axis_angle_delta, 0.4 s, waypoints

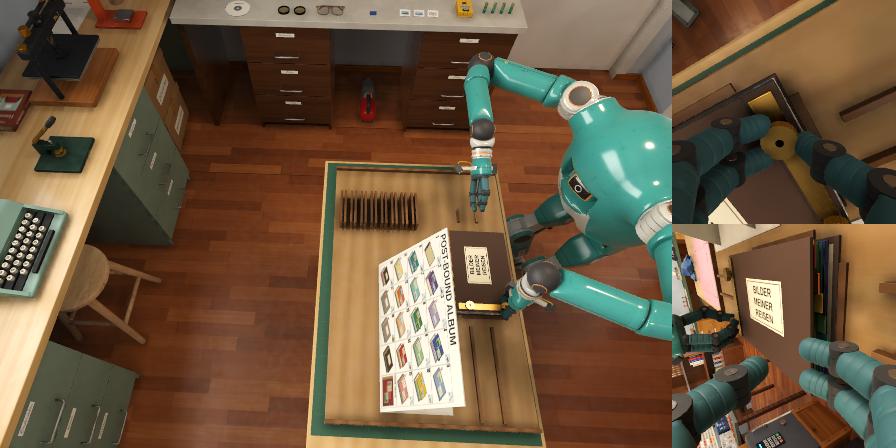R 476 3 913, 20 84 -51, -14 -49 -86, 20, tips 0 -19 145, 12 18 147, -12 18 146. L 508 308 873, 1 -1 -100, 71 70 0, 13, tips 0 15 145, 12 -16 146, -12 -14 146. Base. Camera 1051 547 2002, -10 -47 -88, -98 21 0

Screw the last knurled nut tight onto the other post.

right position: 0.0 0.1 0.0; gripper: 2.0; thumb: 0.0 0.1 0.0; index: 0.0 0.0 0.0; middle: 0.0 0.0 0.0
left position: -0.1 0.2 0.0; rotation: 0.01 -0.01 -1.00 52.1; gripper: 0.0; thumb: 0.0 -1.1 -0.4; index: 0.0 1.0 -0.3; middle: 0.0 1.0 -0.4
base: 0.0 0.0 0.0
